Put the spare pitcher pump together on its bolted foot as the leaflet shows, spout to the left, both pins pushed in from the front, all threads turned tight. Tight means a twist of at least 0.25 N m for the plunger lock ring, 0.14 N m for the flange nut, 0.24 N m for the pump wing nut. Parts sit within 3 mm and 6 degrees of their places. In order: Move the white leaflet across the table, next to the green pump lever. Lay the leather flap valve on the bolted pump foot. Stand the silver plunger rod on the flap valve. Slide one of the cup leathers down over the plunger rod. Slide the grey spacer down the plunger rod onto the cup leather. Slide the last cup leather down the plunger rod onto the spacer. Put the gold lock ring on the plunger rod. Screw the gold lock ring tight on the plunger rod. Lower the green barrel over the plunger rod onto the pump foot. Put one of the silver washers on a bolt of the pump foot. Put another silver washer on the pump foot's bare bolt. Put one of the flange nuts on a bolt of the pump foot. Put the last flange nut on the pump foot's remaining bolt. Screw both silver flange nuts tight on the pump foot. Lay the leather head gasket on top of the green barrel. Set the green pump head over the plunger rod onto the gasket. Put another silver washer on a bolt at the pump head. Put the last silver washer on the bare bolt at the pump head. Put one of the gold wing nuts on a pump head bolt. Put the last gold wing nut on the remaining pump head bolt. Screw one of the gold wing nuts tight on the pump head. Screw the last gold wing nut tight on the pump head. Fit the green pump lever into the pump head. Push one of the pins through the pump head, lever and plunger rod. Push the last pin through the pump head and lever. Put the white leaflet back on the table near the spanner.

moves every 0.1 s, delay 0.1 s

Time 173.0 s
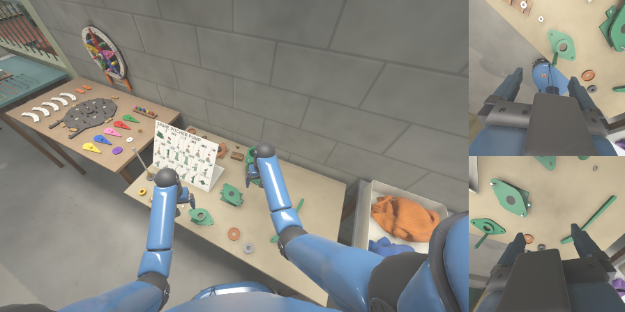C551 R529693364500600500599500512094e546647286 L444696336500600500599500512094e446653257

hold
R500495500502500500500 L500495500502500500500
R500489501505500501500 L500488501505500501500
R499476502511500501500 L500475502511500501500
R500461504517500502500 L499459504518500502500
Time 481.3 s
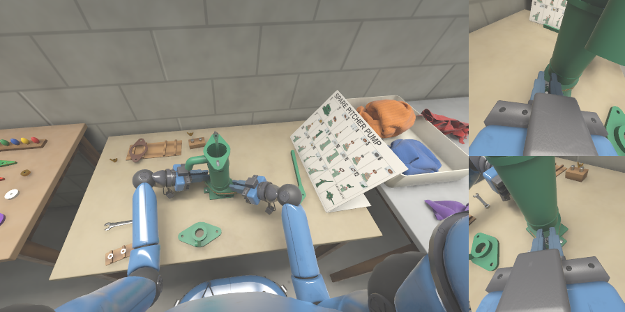C551 R499662345427548549556500583012e555655240 L475662356591534525527500404012e440651264

R501500501500520501500 L500500499500520500500
R500500501500511501500 L500500500500511500500
hold
L500499500
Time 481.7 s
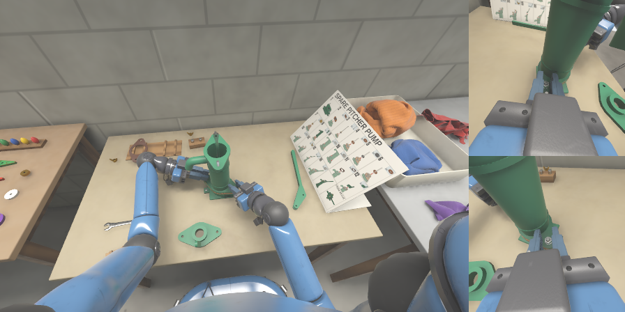C551 R500662345447547570580500560019e561654232 L475662355594533494494500400019e437644280

hold
hold
hold
hold
hold
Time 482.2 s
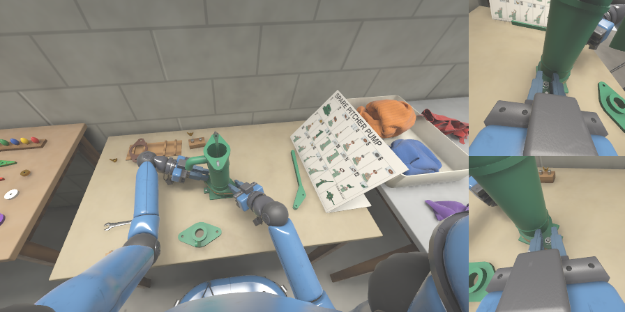C551 R500662345447547570580500560019e561654232 L475662355594534495495500400019e437644280

R500500499500492500500 L500500500500492500500
R499501499500483500500 L500500501500484500500
R499500499500475500500 L500500501500476500500
R498500498500468500500 L500500502500469500500
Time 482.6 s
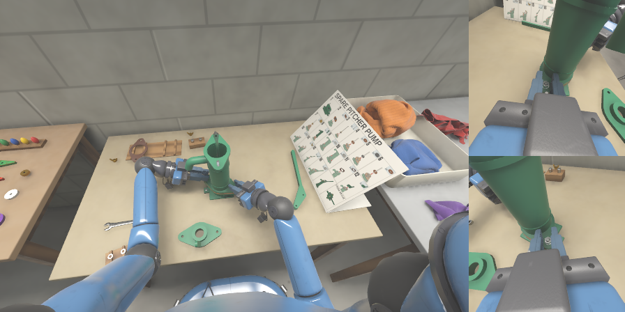C551 R499663345435547560568500573019e558654234 L475662356593534511511500401019e438647274

R498499497500464500500 L499500502500466500500
R499499497500463500500 L499500503500466500500
R499500497499463500500 L499500503500466500500
R500500497499465500489 L499500502500467500489
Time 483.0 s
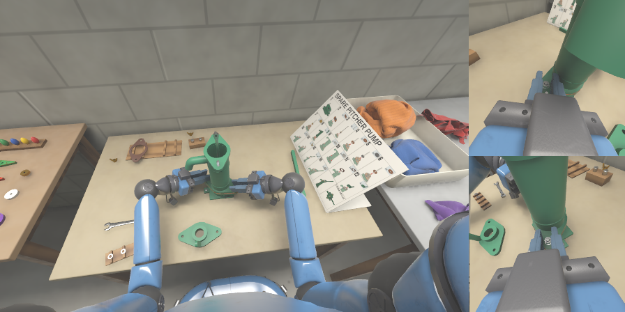C551 R499662344413547518520500598019e553655253 L474662357576535555559499419019e444655250

R501499498500471499500 L498500500501473500500
R500499499500479499500 L498499500501480500500
R499500499499489500500 L499499500500489499500
R500500500500498500500 L500499500500498499500
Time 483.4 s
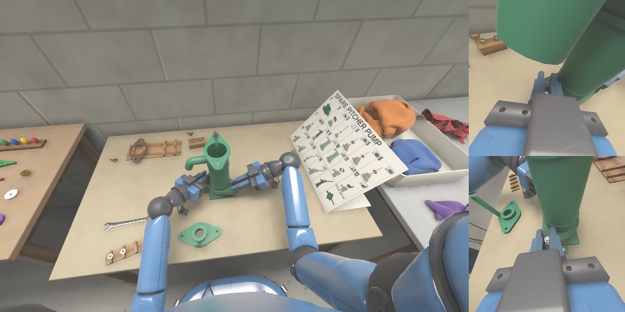C551 R499662343413547483481500598013e553652274 L474662357550534579584500446012e447655232

R500500501500505499500 L500500500500505500500
R500500502500511499500 L501500499500511500500
R500500502500517500500 L501500499500516500490
R500500503500521500490 L501500499500520500500
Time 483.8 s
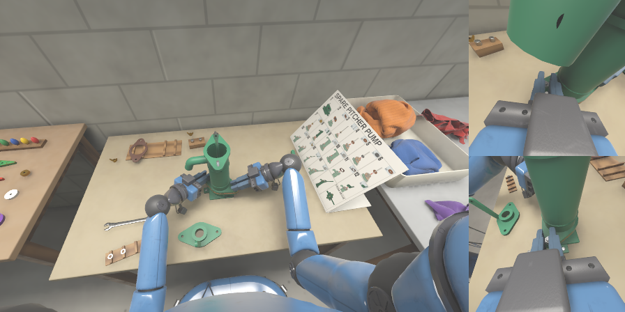C551 R499662343412547495495501600012e553654268 L474662357562534571576500435012e447656237

R500500503500523500500 L501500499500522500500
R500501503501524500500 L501500499500523500500
R500501503500523500500 L501500499500522500500
R500501503500523500500 L501500499500522500500
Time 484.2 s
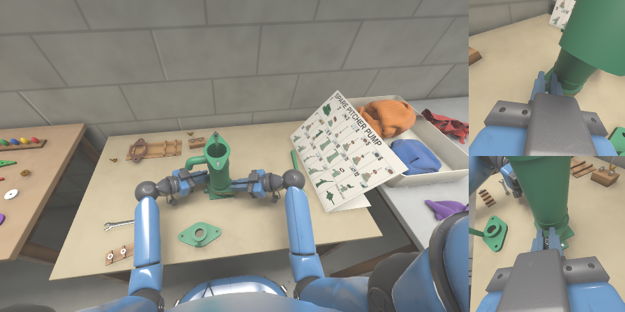C551 R499662344414547522525500597012e553655256 L474662356580534549552499415012e444655248

R500501503500523500500 L500500499500523500500
R500500502500523500500 L500500499500522500500
R500500502500519500500 L500499499500517500500
R500500501500513500500 L500499499500513500500
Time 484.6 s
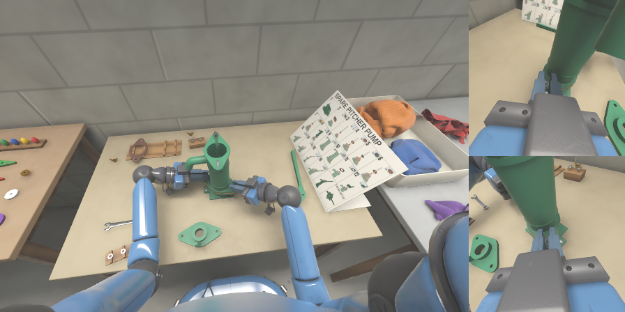C551 R499662345427547549555500583012e555655241 L475662356592534521522500403012e440651265

R500500501500507500500
L499499500500503500500
hold
R500500501500502501500
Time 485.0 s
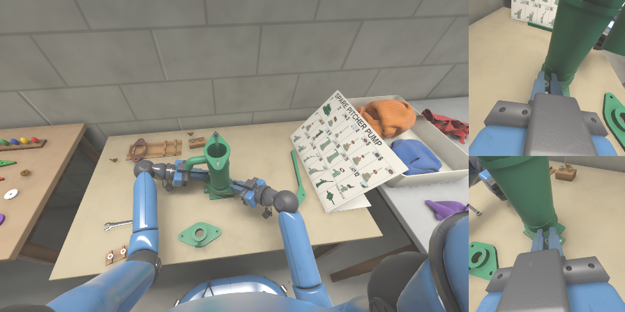C551 R499662345430548554561500579012e556655237 L475662355593534513514500401012e438649270

hold
hold
R500500501500501500510 L499499500500500500510
R500500500500501500507 L499499500500500500507
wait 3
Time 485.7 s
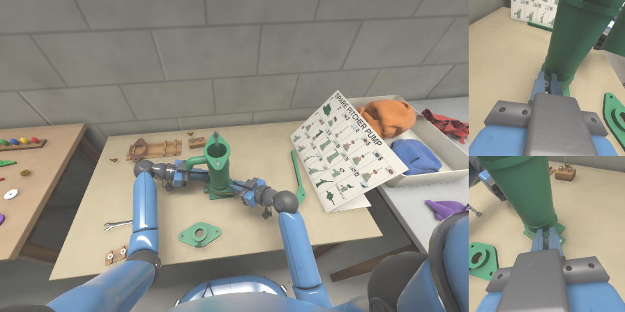C551 R499662345431547554562500579022e556655237 L475662355593534513514500401018e438649270

R500500500 L500500500
hold
hold
hold
R500500500500498500500 L500500500500492500500
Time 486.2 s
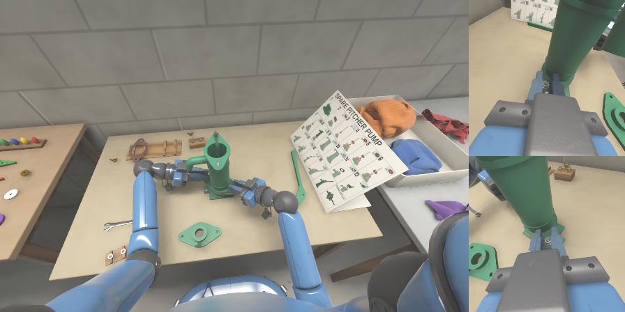C551 R499662345431547555562500578019e556655237 L475662355593534513514500401019e438648270

R499500500500495500489 L500501501500481500500
R499499499500494500500 L500501502500471500500
R500499499500494500500 L500500502500463500500
L499499502500459500500
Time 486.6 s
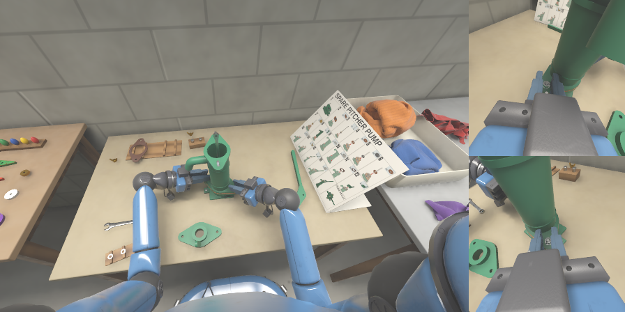C551 R499662344427547550557500582015e556655239 L475662356584534543546499411019e442653257

R501500500 L498499501500460500489
R501500500500502500500 L498499501501468500500
R501500500500505500495 L498499500501477500500
R501500500500509500500 L499499500501487500500
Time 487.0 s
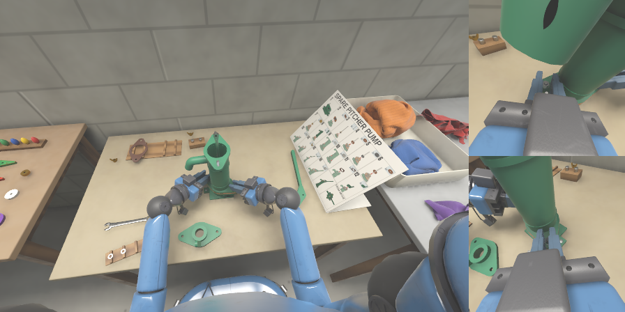C551 R499662345427547550557500582012e555655240 L474662357550534579585500447014e447656233

R501500501500512500500
R502500501500513500500 L500499500500503499500
R502500500500513500500 L500499500499506499500
R502500500500511500500 L500500500500509500500
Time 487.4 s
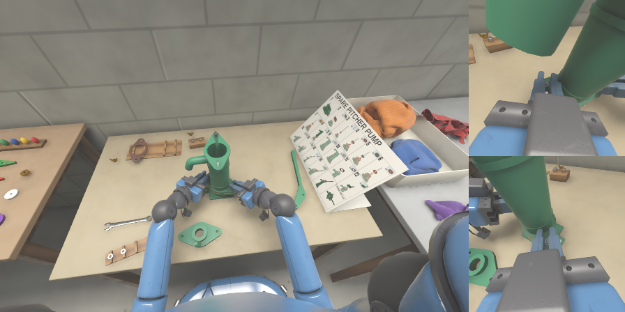C551 R499662345437547562571500571013e558654234 L474662357547534581587499450013e447655230

R502500500500508500500 L501500500500512500500
R501500499500505500500 L501500500500513500500
L500500500500512501500
L500500500500510501500
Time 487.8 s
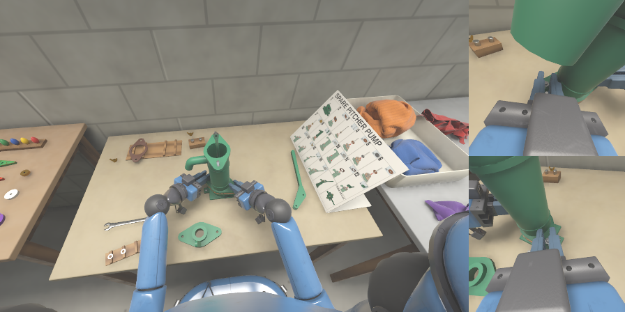C551 R499662345442547567575500566013e559654233 L474662357559534573578499437014e447656234

L500500500501508500500
hold
hold
R501500499499501500510 L500500500500501500510
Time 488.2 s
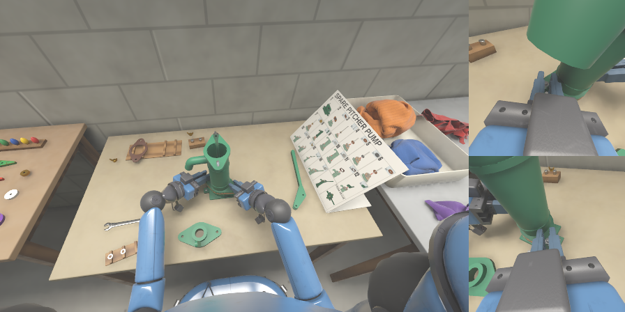C551 R499662345442547567575500566013e559654233 L474662357565533568572500431014e446656238

R501500499499501500506 L500500500500501500505
hold
hold
R501500499 L500499500
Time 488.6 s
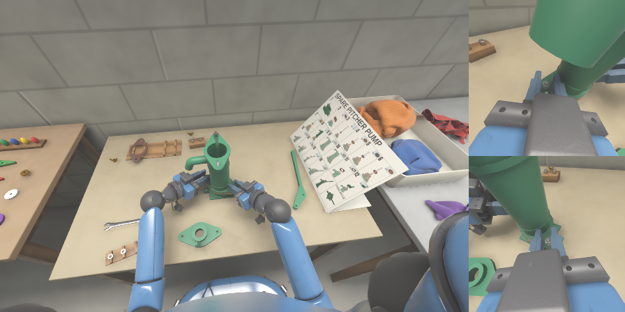C551 R500662345442547567576500565019e560654233 L474662357566533568572500431019e446656239

hold
hold
hold
R503495497 L496495495
R506490493 L491490491
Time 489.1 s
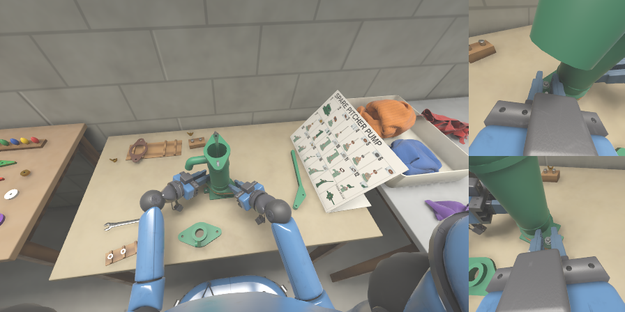C551 R500662345443547567576500565019e560654232 L474662357566533568572500430019e446656239

R509486490 L485489491499498501500
R512484492500499499500 L479491495498497501500
R514484510498499497500 L467499511497492501500
R513484531496498496500 L456507528495487501500
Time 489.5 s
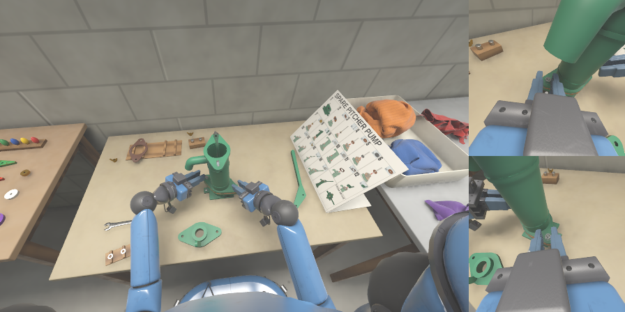C551 R505656342443548566575500566019e558654233 L465658354562536570575499433019e446656239

R515482544495497495500 L450511537493485502500
R518480546494496495500 L448510539493484502506
R520478542495495495500 L446507536494484502500
R520478537496494495500 L445505533495483502540
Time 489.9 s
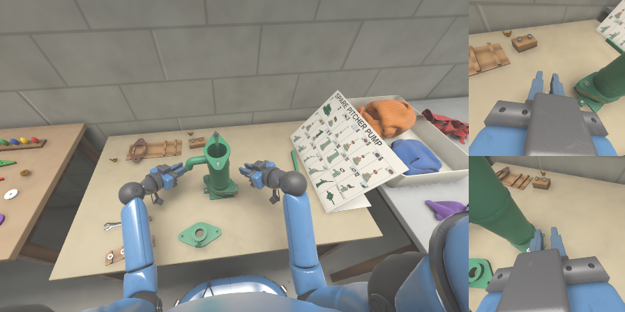C551 R511649358443556560572500569019e553655253 L446661367547543577586496450019e443655248

R517481530496495496500 L444504532494483502540
R513485523496496497500 L443504532493483502540
R509490515497498497500 L442502531492482503540
R506494509499499498500 L442499529492482503536
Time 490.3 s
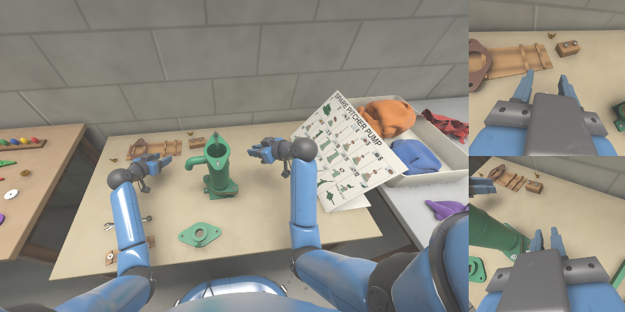C551 R518640372442563552567500575019e553651277 L421664382526551582596494473058e436651262

R503497504 L443496526492482503500
L444495523493482504500
R500499499500500500500 L452497519495485503500
L463500515496488502500
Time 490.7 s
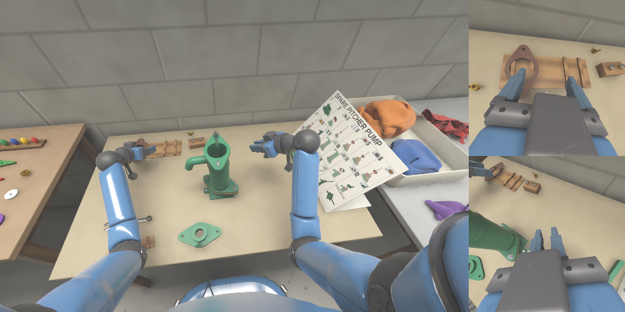C551 R520639374442564550566500575019e554650281 L393663395499562578600497503094e426642280

L478503511498492502500
L490506506
L497504503500499501500
R500500500
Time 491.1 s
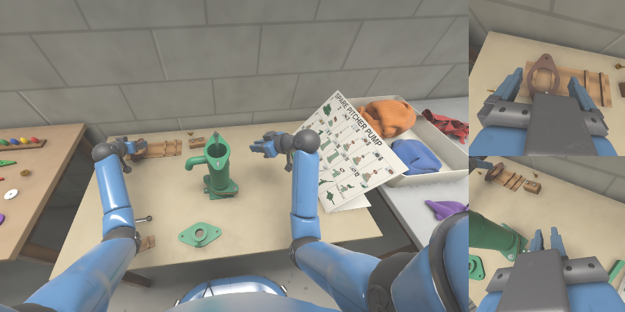C551 R520639374442564550566500575019e554650281 L384664399491564576599499512094e424639283

hold
hold
hold
hold
L500506503
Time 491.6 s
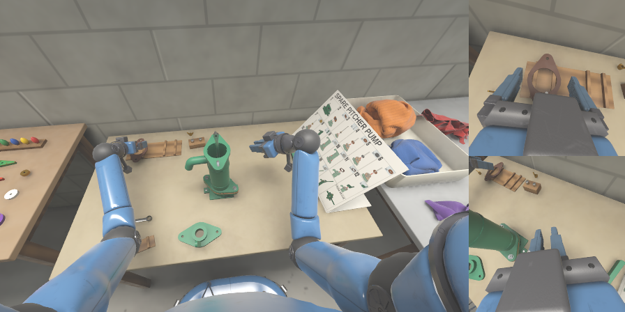C551 R520639374442564550566500575019e554650281 L384665399491564576599500513094e424639283

L499513506499499500500
L499516508
L499516508
L500513506
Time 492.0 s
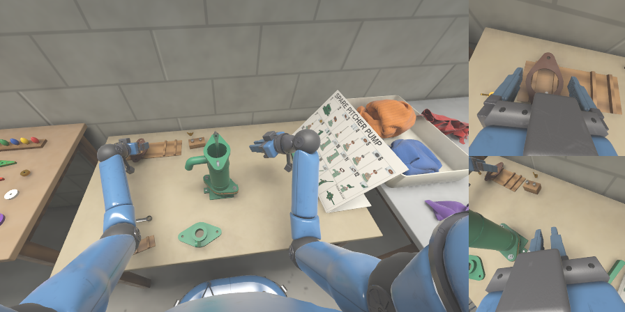C551 R520639374442564550566500575019e554650281 L384670402490565576599500513094e424638285

L500509504
hold
hold
hold
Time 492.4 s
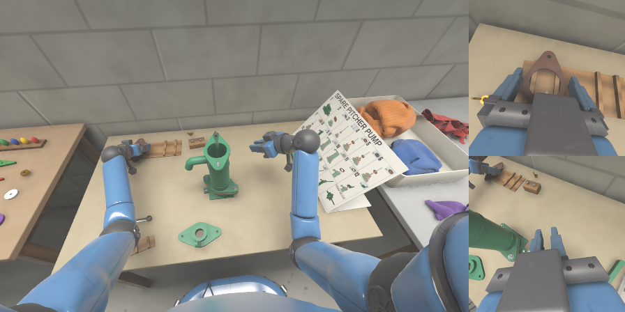C551 R520639374442564550566500575019e554650281 L384674404490565576599500513094e423636287

hold
L500500500500500500497
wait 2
L500499500500500500497
hold
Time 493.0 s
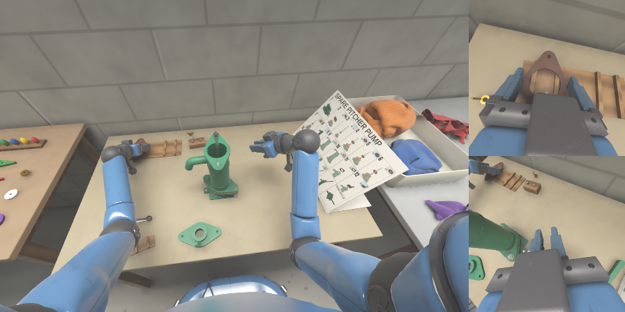C551 R520639374442564550566500575019e554650281 L384674404490565576599500513088e423636287

L500500499500500500497
hold
L500500500500500500497
hold
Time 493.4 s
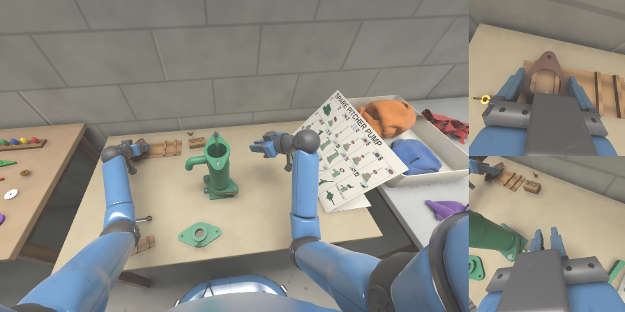C551 R520639374442564550566500575019e554650281 L384674404490565576599500513086e423637287

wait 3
L500498500
L500495500
L499489500
L500486500
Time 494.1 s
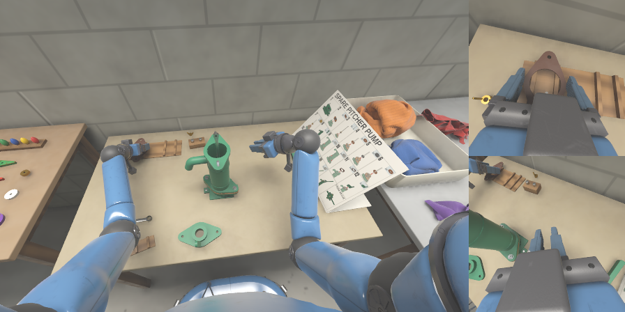C551 R520639374442564550566500575019e554650281 L384672404490565576599500513086e423636287

L500488500
L500491500
L500495500
hold
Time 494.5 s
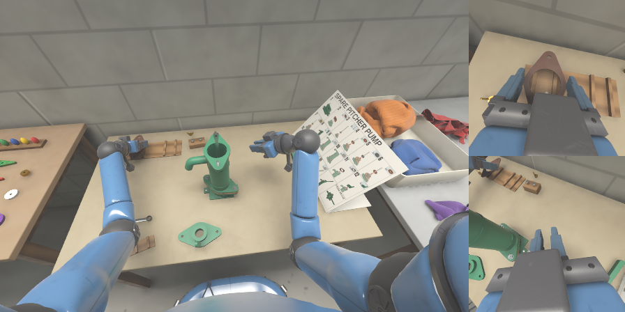C551 R520639374442564550566500575019e554650281 L383668404490565576599500513086e423636287

hold
R500498500 L500498499
R500493500e500493501 L500493499e500494499
R500486500e500486500 L500487500e500486500
